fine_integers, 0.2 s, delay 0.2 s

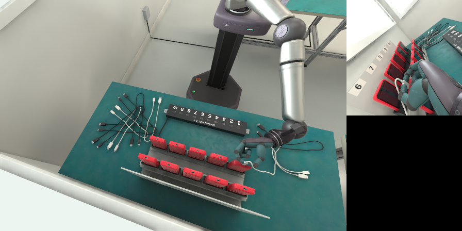R 818 186 156, 97 -14 -19, -15 -99 -5, 0, tips 18 35 105, 20 56 108, 7 45 63, -10 43 56, -22 41 51. Base. Camera 985 17 754, -41 -21 -89, -35 93 -6
81816,18625,15580,23718,-2220,19599,47,1763,3494,10544,1960,5562,10786,657,4520,6319,-1033,4272,5648,-2213,4144,5124,0,0,0

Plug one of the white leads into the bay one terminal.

81848,18689,15172,23929,-679,19322,0,1963,5154,9672,2163,3961,9774,658,4523,6314,-1033,4372,5548,-2183,4142,5115,-1,0,0
